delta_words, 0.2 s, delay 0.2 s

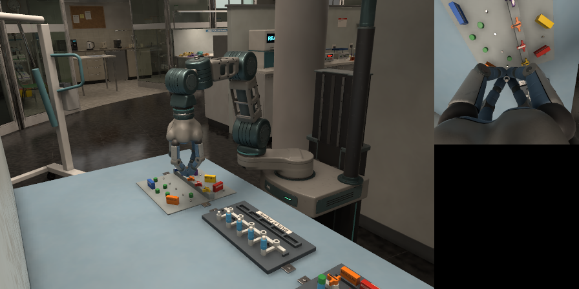R -101 398 952, 0 100 1, 85 0 -53, 7, tips 0 -13 157, 13 0 157, 0 13 158, -13 0 157. Base. Camera 502, -1 32 95, 100 3 0

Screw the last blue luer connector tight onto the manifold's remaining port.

R right 57 down 1 near 85 ccw 35 close 7t500513493i481500489m500479488r519500489 B500500500
